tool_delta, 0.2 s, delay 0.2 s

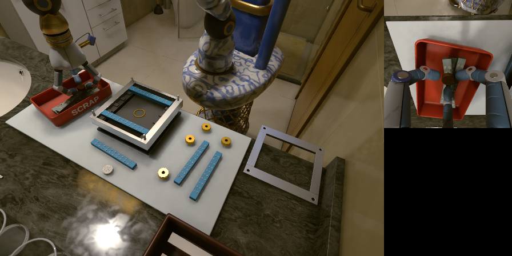R -321 440 514, -1 100 -1, 53 0 -85, 32, tips 0 -24 132, 21 12 133, -21 12 132. Camera 481, 3 77 64, 100 -4 0

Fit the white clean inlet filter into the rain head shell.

R500500482500500500499t500500500i500501500m499499500
